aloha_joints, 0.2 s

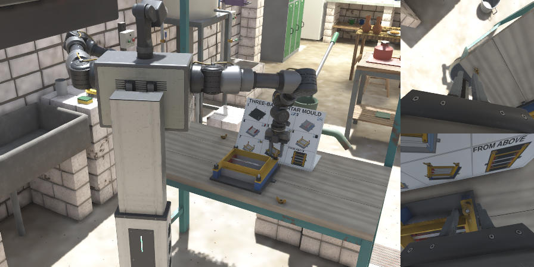R joints 83 80 -120 103 -54 -9 -49, 331 -562 950, 0 0 -100, -36 -93 0, 41. L joints 99 28 -115 129 -69 -6 26, 398 199 1074, 0 0 -100, 31 -95 0, 20. Torso joints 916. Base. Camera -1524 -359 1933, 90 8 -43, 10 -100 1
[1.736, 0.495, -2.003, 2.255, -1.205, -0.105, 0.453, 0.18, 1.446, 1.402, -2.097, 1.799, -0.942, -0.156, -0.851, 0.37, 0.916, 0.000, 0.000, 0.000]

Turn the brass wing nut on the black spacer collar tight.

[1.736, 0.495, -2.003, 2.255, -1.205, -0.105, 0.453, 0.18, 1.445, 1.403, -2.096, 1.799, -0.942, -0.156, -0.851, 0.32, 0.916, 0.000, 0.000, 0.000]
